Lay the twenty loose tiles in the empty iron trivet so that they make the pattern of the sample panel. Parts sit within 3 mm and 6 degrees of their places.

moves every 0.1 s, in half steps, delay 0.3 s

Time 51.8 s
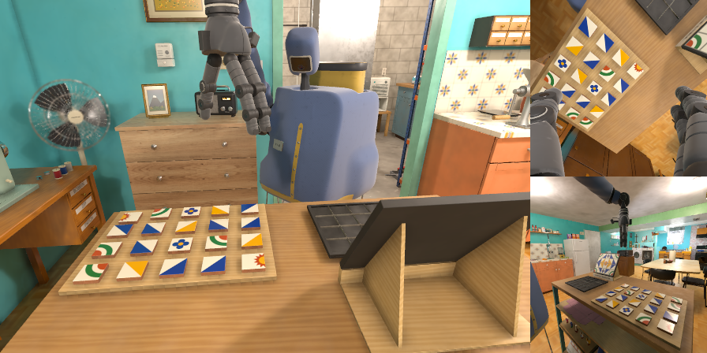C522 R484523393500600501567500426153t500408677i515590678m485590678e474444508

R503498501
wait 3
Re490496495
hold
R501500502e483492495
Re483492493
Re481490494
Re480492492
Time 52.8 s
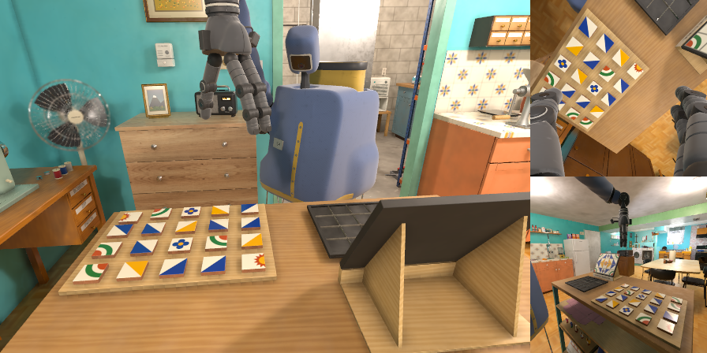C522 R484523393500600501567500426153t500408677i515590678m485590678e473443508

Re480490492
Re478488493
Re478486491
Re476484492
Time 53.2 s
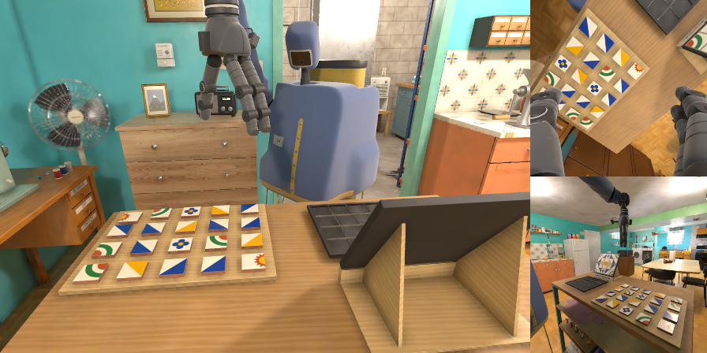C522 R483523393500600501567500426153t500408677i515590678m485590678e469441508

Re476484492
Re475484490
Re473484490
Re473482490
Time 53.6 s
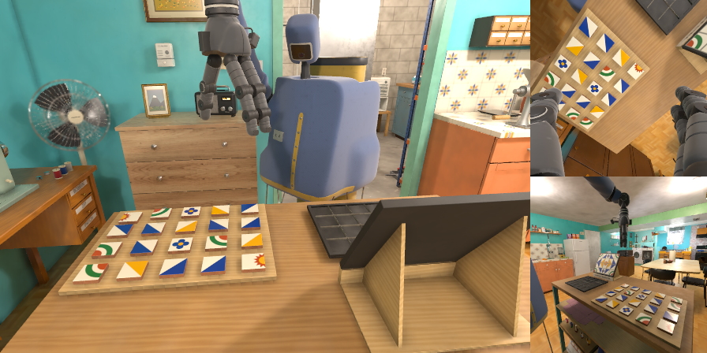C522 R483523393500600501568500426153t500408677i515590678m485590678e465437506

Re474480488
Re474480488
Re474480488
Re474480488
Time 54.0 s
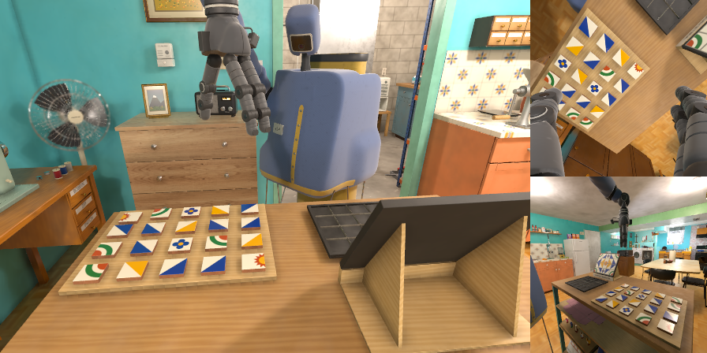C522 R483523393500600501567500426153t500408677i515590678m485590678e460432505

Re474480486
Re476480485
Re476480487
Re478482486
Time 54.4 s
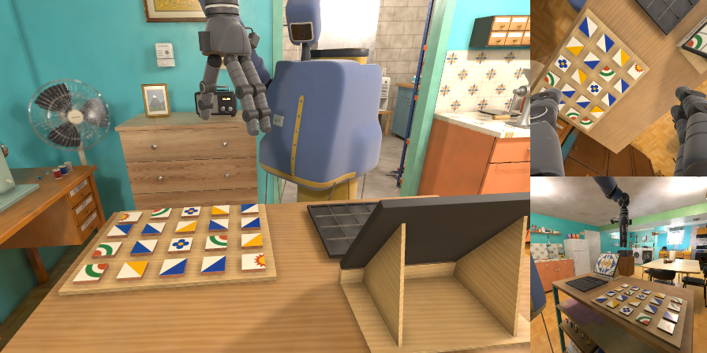C522 R484523393500600501568501426153t500408677i515590678m485590678e454427503

R502498499e480482486
Re480482486
Re480482486
Re480482486
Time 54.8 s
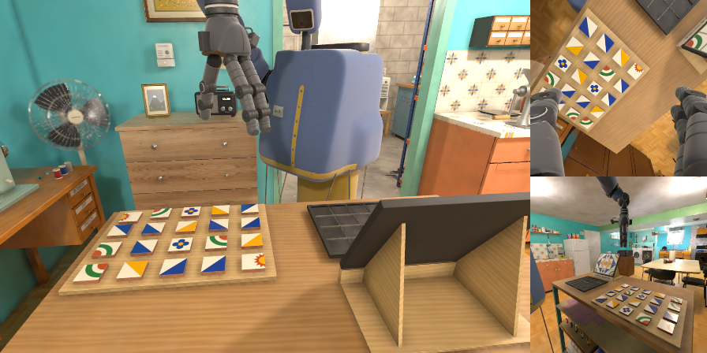C522 R483523393500600501568500426153t500408677i515590678m485590678e450422501

Re480482486
Re482482485
Re485482486
Re485484486
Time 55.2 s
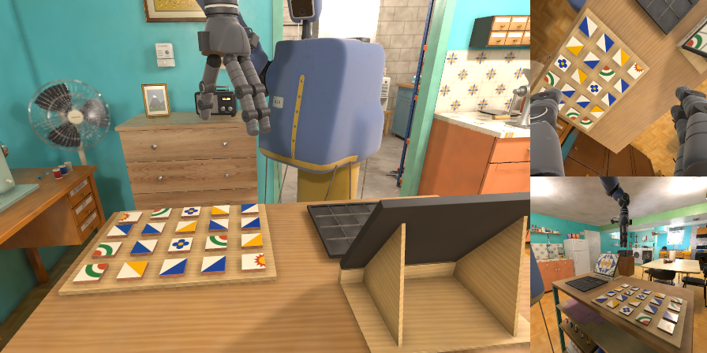C522 R483523393500600501567500426153t500408677i515590678m485590678e446417498

Re485484486
Re485482486
Re486482484
Re486482484
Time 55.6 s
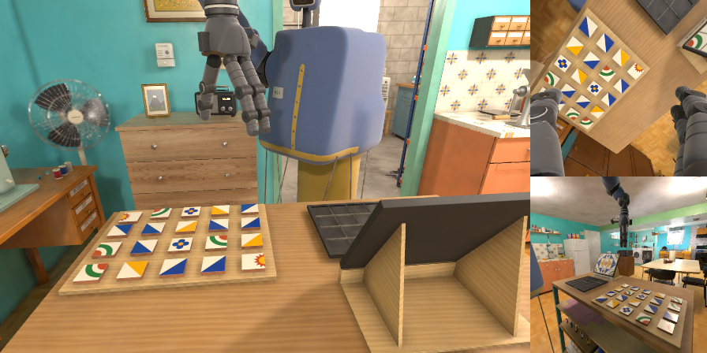C522 R483523393500600501567501426153t500408677i515590678m485590678e442413495

Re486482486
Re486484486
Re486484486
Re488484485
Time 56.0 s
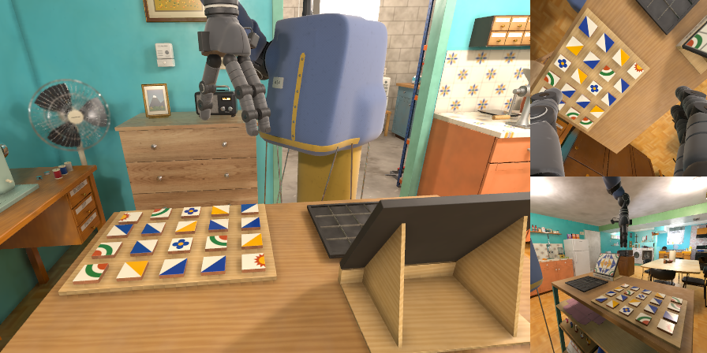C522 R483523393500600501567501426153t500408677i515590678m485590678e440408493

Re488484485
Re488484485
Re488484485
Re490484484
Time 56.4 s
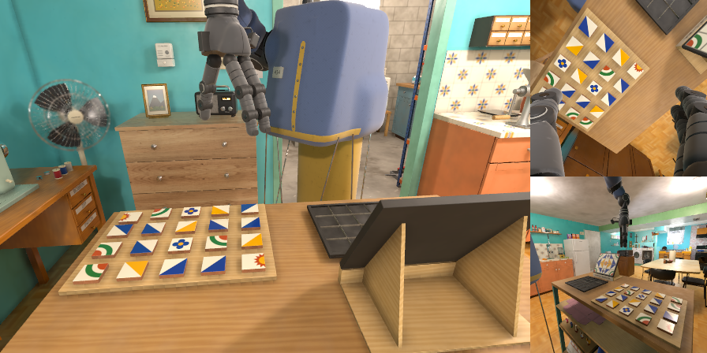C522 R483523393500600501568500426153t500408677i515590678m485590678e437404490

R503496501e491484486
Re491486486
Re492488488
Re493490487
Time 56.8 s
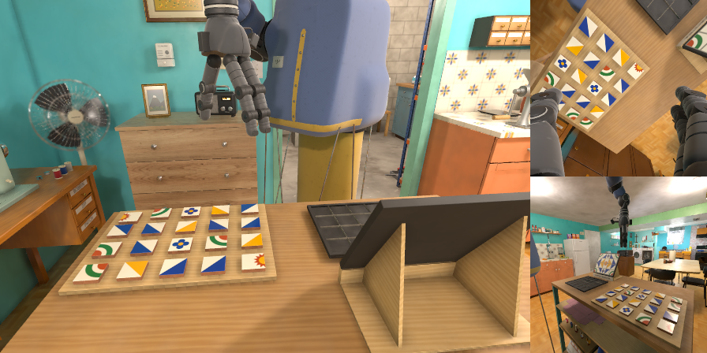C522 R483523393500600501568501426153t500408677i515590678m485590678e435399487

R503496501e494492489
Re494492489
Re495494491
Re495494491
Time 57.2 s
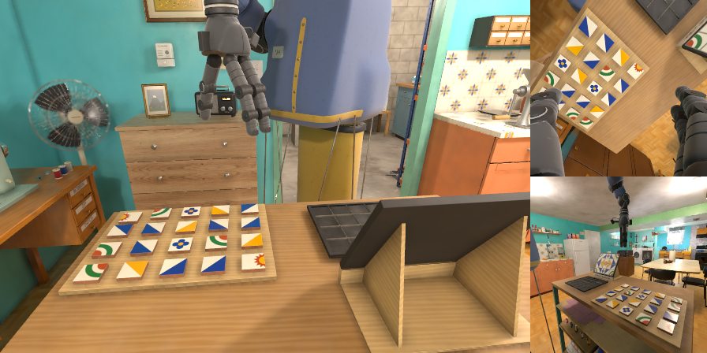C522 R483523393500600501568500426153t500408677i515590678m485590678e434396484

Re497496492
Re497496492
Re497498492
hold
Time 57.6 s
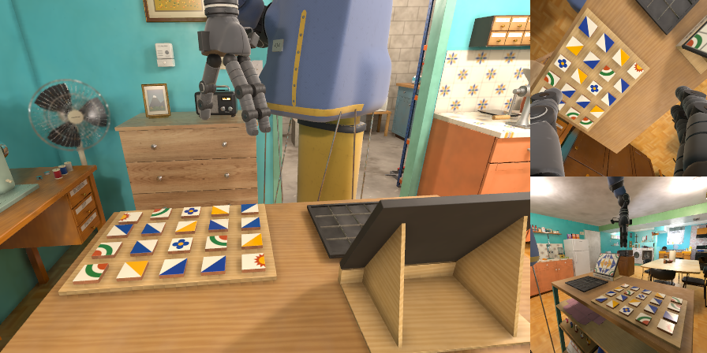C522 R483523393500600501568500426153t500408677i515590678m485590678e433393483

Re498500494
hold
hold
hold
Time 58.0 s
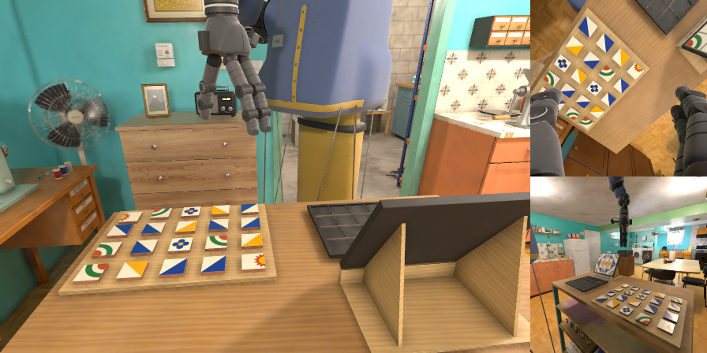C522 R484523393500600501568500426153t500408677i515590678m485590678e433392481

hold
hold
hold
R501496502
R497496503 B500500502
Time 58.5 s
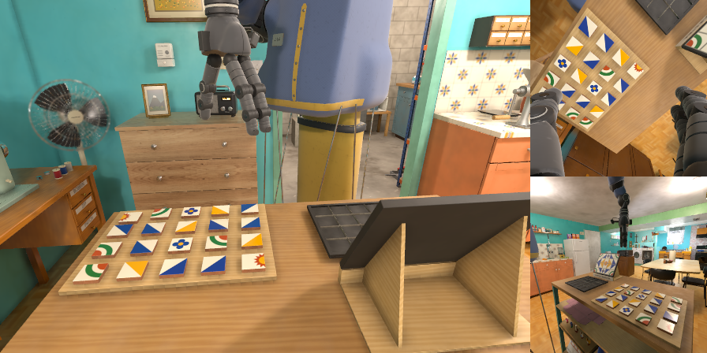C522 R484523393500600501568500426153t500408677i515590678m485590678e433392481

R495498504500502500500 B500500503
R493498505 B500500504
R489498506500502500500 B500500506
R486498509500504500500 B500500508
R482498510500504500500 B500500509
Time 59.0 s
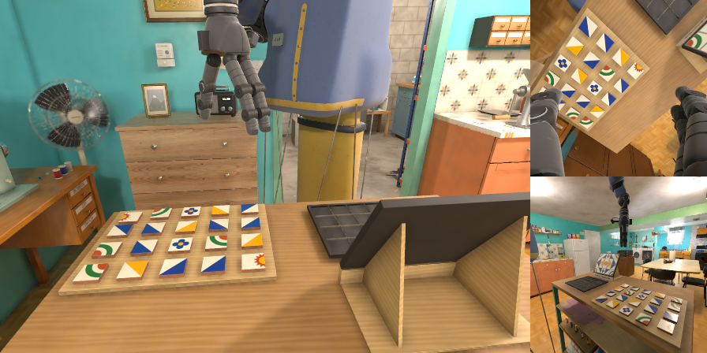C522 R483523393500600501567500426153t500408677i515590678m485590678e432392481

R480498511500504500500 B500500509
R478498511500504500500 B500500511
R475496514500504500500e483496512 B500500512
R473496514501506502500 B500500513
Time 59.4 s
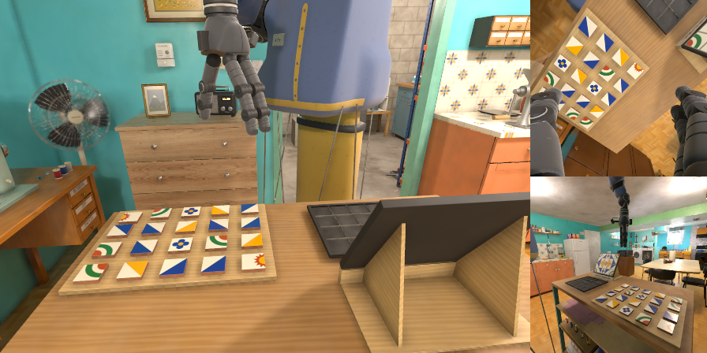C522 R483523393500600501567500426153t500408677i515590678m485590678e431392480

R471498515501506502500 B500500515
R469500515500506500500 B500500516
R465498518500506500500 B500500517
R464498520500508500500 B500500518
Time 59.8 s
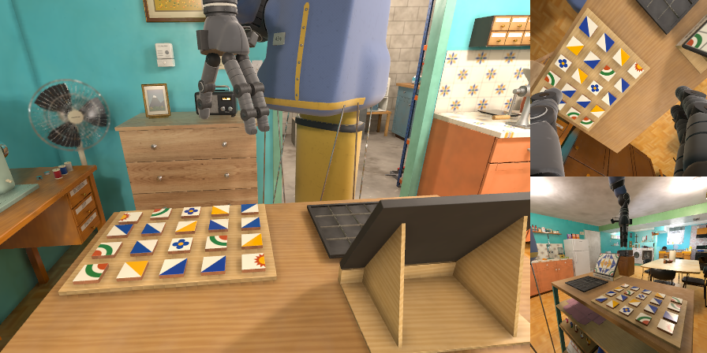C522 R483523393500600501567500426153t500408677i515590678m485590678e429391479

R463496519500508500500e472500519 B500500518
R461498519500508500500e472498521 B500500519
R459498521500508500500 B500500520
R457498521500508502500 B500500521
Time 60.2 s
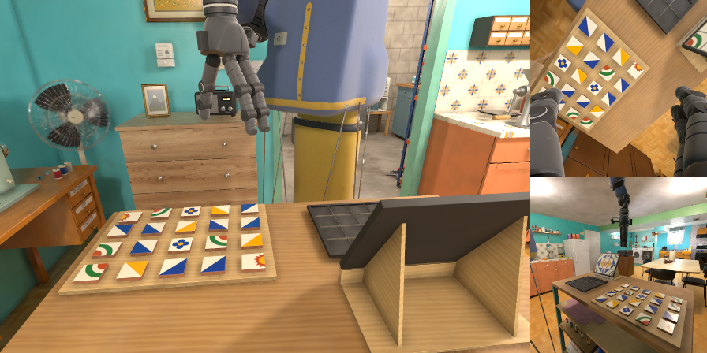C522 R483523393500600500567500426153t500408677i515590678m485590678e426391477

R455498522500508502500 B500500522
R455498524500508500500 B500500522
R453496523500510500500e464500528 B500500523
R453498524500510500500e467498526 B500500524
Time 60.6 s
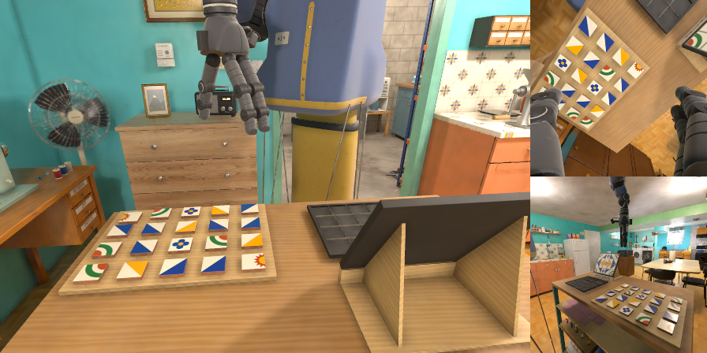C522 R483523393500600500567500426153t500408677i515590678m485590678e424390475

R452498523500510500500 B500500524
R450498525502510500500 B500500524
R450498526502508502500 B500500524
R451498525500510502500e466500530 B500500524
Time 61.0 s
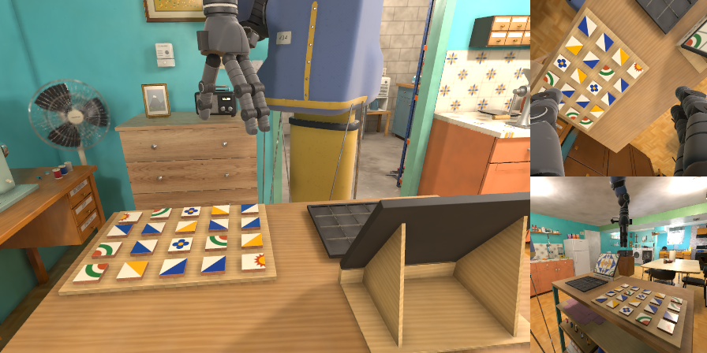C522 R483523393501600500567500426153t500408677i515590678m485590678e421390472

R451496524500510500500e463500531 B500500524
R450496527500510500500e460502531 B500500524
R450498526500510502500 B500500524
R451498525500510502500 B500500525
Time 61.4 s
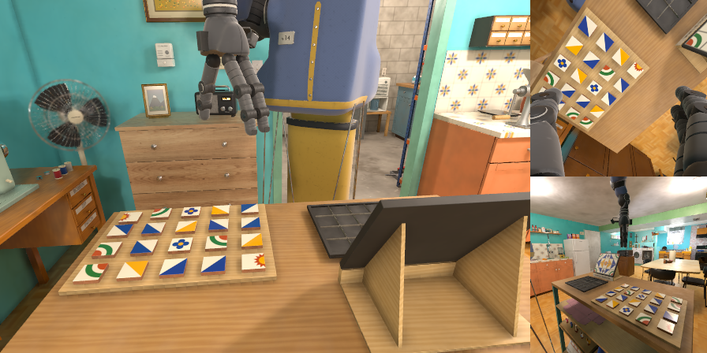C522 R483523393500600500567500426153t500408677i515590678m485590678e418390469

R451498524502510500500 B500500524
R451498523502508500500e460504532 B500500523
R454498524500508500500e463502531 B500500523
R455498526500510500500e463502531 B500500523
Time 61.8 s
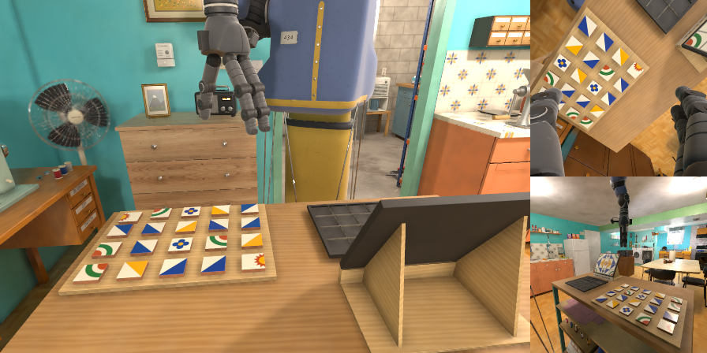C522 R483523393500600500567500426153t500408677i515590678m485590678e415390466

R455496523500510502500 B500500522
R457496523500508502500 B500500522
R458498522500508500500 B500500521
R460498522502508500500 B500500520
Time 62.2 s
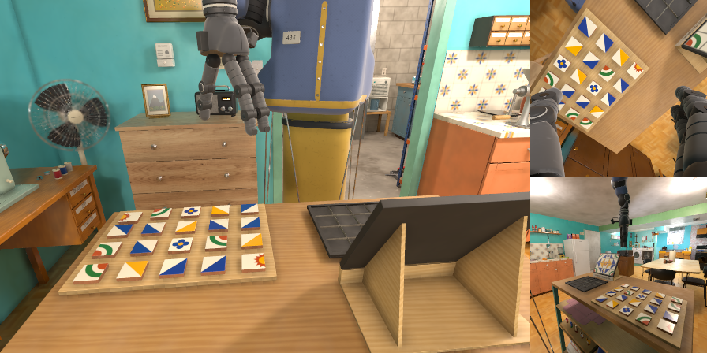C522 R483523393501600500567500426153t500408677i515590678m485590678e412390464

R462498521502508500500 B500500519
R464498519500506500500e473502525 B500500518
R465498519500506502500 B500500517
R467496517500506502500 B500500517
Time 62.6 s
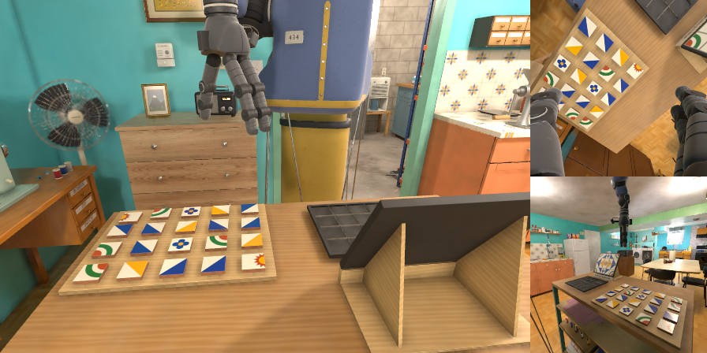C522 R483523393501600501567500426153t500408677i515590678m485590678e410391461

R470498515500506500500 B500500516
R471498515500506500500 B500500514
R475498514500506500500 B500500513
R478496512 B500500512
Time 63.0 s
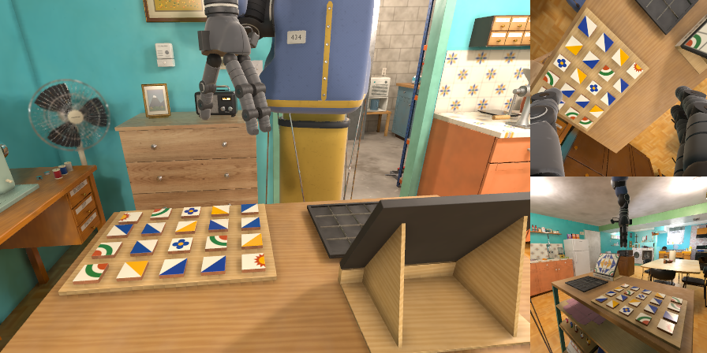C522 R483523393500600500568500426153t500408677i515590678m485590678e408391459

R480496513501504502500 B500500510
R484498512501504502500e488500511 B500500509
R487498509500504500500e488500513 B500500508
R489496507 B500500507
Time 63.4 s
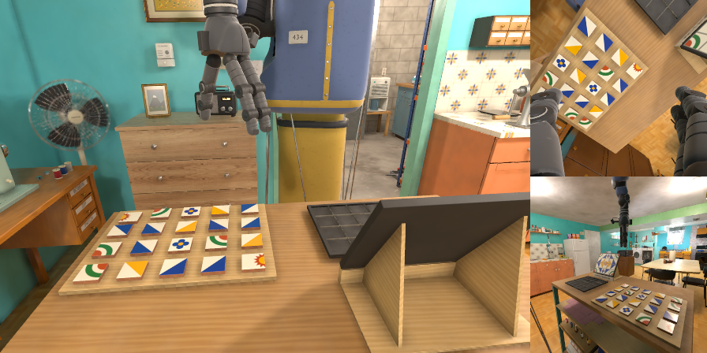C522 R483523393501600500568500426153t500408677i515590678m485590678e406392458

R491496508500502500500 B500500506
R494498506 B500500504
hold
R501498503 B500500501
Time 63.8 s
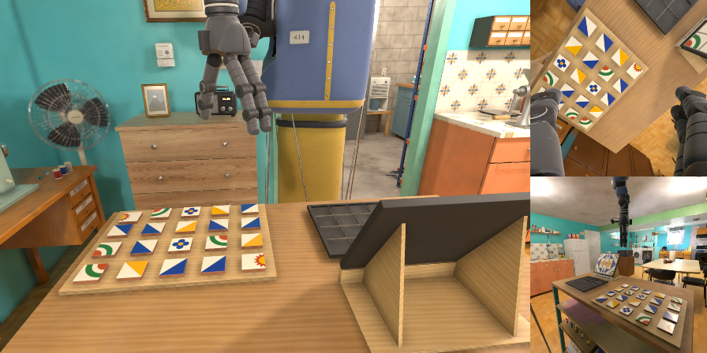C522 R484523393500600500568500426153t500408677i515590678m485590678e407391457

hold
hold
hold
E488506
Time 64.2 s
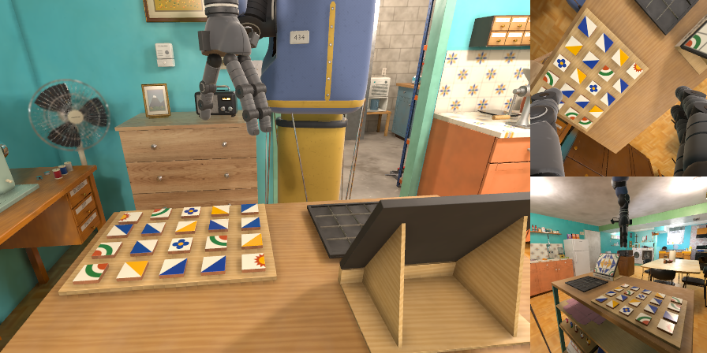C522 R484523393500600501568500427153t500408677i515590678m485590678e406392456

E461518
E429532
E405543
E400545
E416538
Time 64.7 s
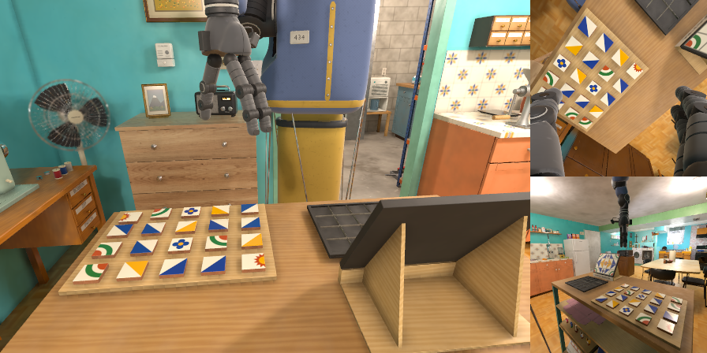C522 R484523393500600501568500427153t500408677i515590678m485590678e406392456

E448524
hold
hold
hold
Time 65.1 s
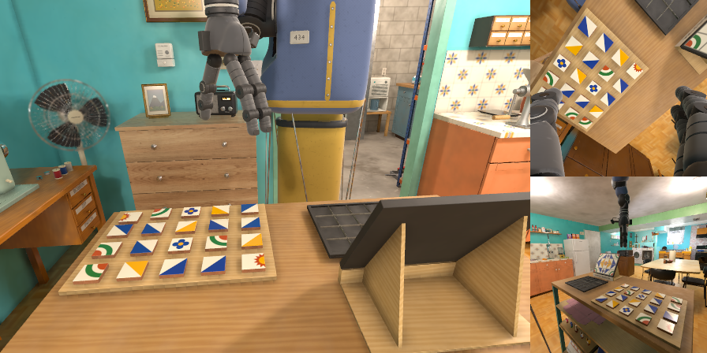C522 R484523393500600501568500427153t500408677i515590678m485590678e406392456

hold
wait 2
R492508510500496500500t500505500i500495500m500495500
R480520519500490500500t500512500i500488500m500488500e465538508
R463536529500484500500t500511500i500489500m500489500e443560513
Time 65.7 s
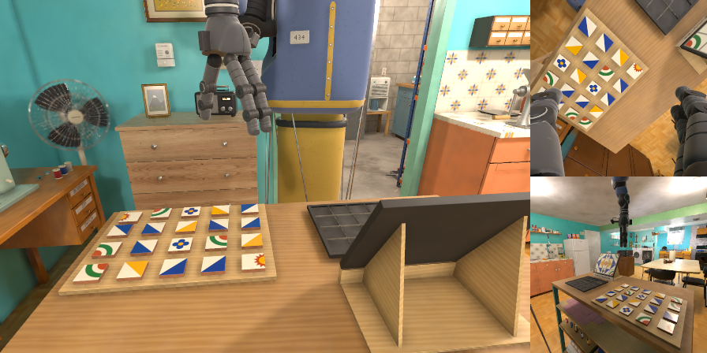C522 R484523393500600501568500427153t500408677i515590678m485590678e406392456

R449550538500478500500t500509499i500490499m500490499
R437564549498472500500t500507499i500490499m500490499
R430572554498466500500t500506500i500489500m500489500
R427574557500466502500t500506500i500488500m500488500e439548546
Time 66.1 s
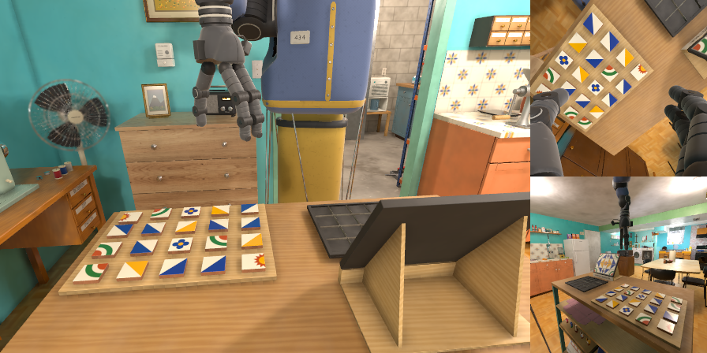C522 R479528396500600501573500432138t500419677i515579679m485579679e400398458

R427574557500466502500t500507500i500488500m500488500e441546550
R426574555498466502500t500508500i500488500m500488500e440550554
R424576556498466500500t500508500i500488500m500488500e441554558
R425576558500466500500t500509500i500488500m500488500e445554559
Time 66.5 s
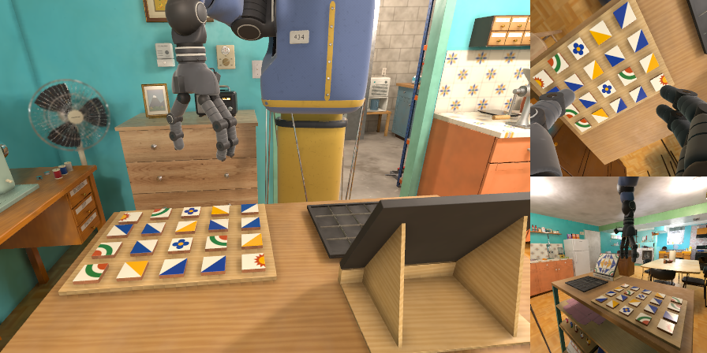C522 R463544407501600500587500451117t500427677i515566678m485566678e386409467

R425576558500466502500t500509500i500488500m500488500e444562563
R430570552498468502500t500509500i500488500m500488500e438590573
R435566549498472502500t500509500i500488500m500488500e435610584
R442562544498476502500t500510500i500488500m500488500e444606582
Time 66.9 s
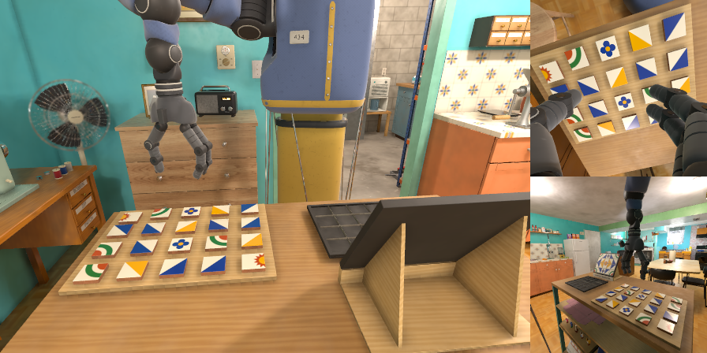C522 R448559418501600500596499473095t500436677i515553678m485553678e374420479

R453556537498480502500t500512500i500490500m500490500e462592568
R469544525500484502500t500512500i500495500m500495500e472568551
R479532517500490500500t500512500i500497500m500497500e484556538
R488520511498494500500t500512500e490538529
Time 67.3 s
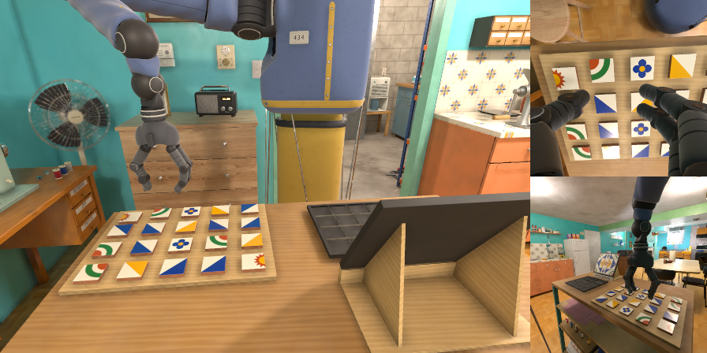C522 R430577430500600500600500499065t500449677i515536678m485536678e361441496

R495512507t500502499i500496499m500496499e495526515
R501504504t500503500i500499500m500499500e499512504
R500500502500500500500t500504500i500498500m500498500e499504504
Rt500510498i500495499m500495499e498506509
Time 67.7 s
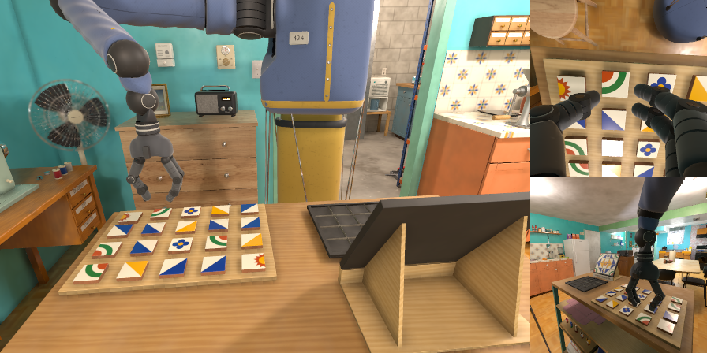C522 R424585434500600500600500508044t500464677i515530678m485530678e357453505

Rt500501500i500499500m500499500
Rt500499501i500502501m500502501
Rt500497501
Ri500502500m500502500
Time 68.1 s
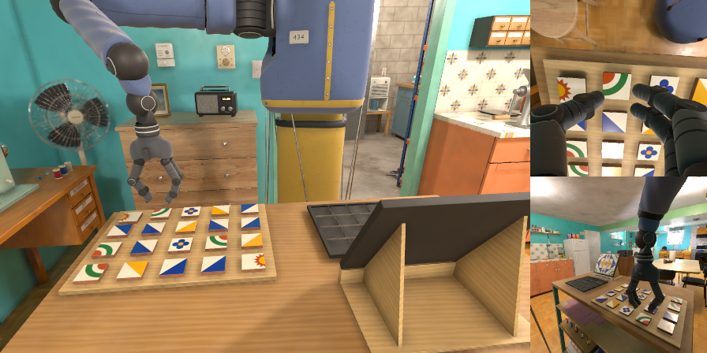C522 R424586435500600500600500508035t500470676i515527678m485527678e357454505

R505496503
R507496503
hold
hold
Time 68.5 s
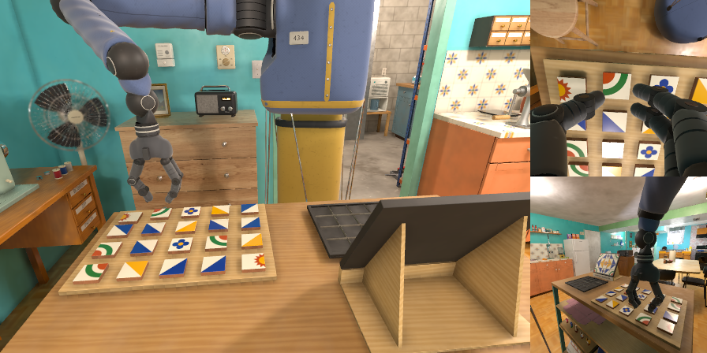C522 R424586435500600500600500508038t500469677i515529678m485529678e357454505

hold
R502498502
R503504503
R503508503
R500508502
R500508500
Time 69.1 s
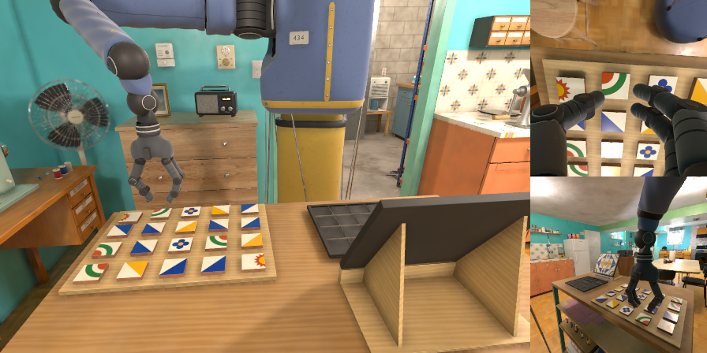C522 R425586435500600500600500508038t500469677i515529678m485529678e357454505

R502508502
R502508502
R502508502
R503508503
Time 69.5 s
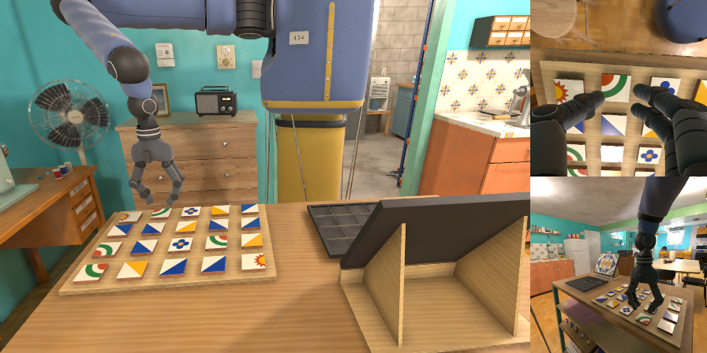C522 R424588435500600500600500508038t500469677i515529678m485529678e357455505

R503508503
R502508502
R502508502
R502506502
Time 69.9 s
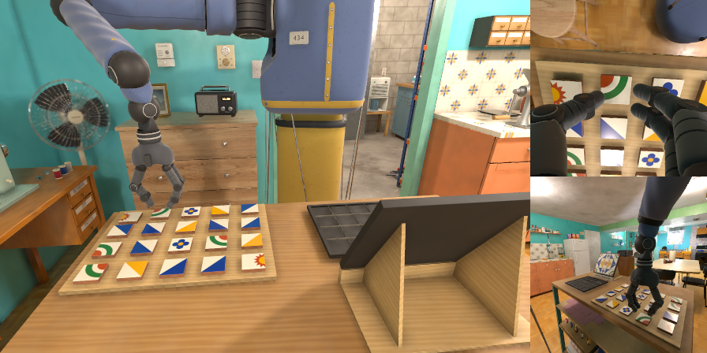C522 R424591435500600500600500508038t500469677i515529678m485529678e357456504

R502506502
R502506502e498514502
R502504502e496520509
R502502502e496518511
